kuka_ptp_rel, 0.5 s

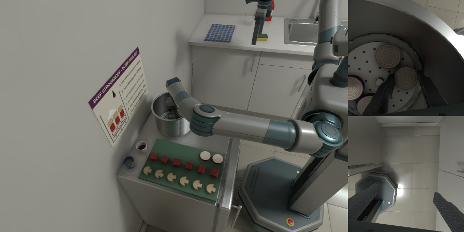R joints -15 131 39 109 -47 93 -140, 450 -355 343, 0 0 -100, 0 -100 0, 128. L joints 103 24 -113 74 -66 80 -21, 689 158 38, -13 -6 -99, -90 -42 15, 53. Torso joints 620. Base. Camera 283 869 939, 38 -57 -73, -88 -47 -9

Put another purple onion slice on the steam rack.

L: PTP_REL {A1 0.70, A2 -0.15, A3 0.33, A4 -0.74, A5 0.53, A6 1.25, A7 -0.41}
L: GRIP(68.1)
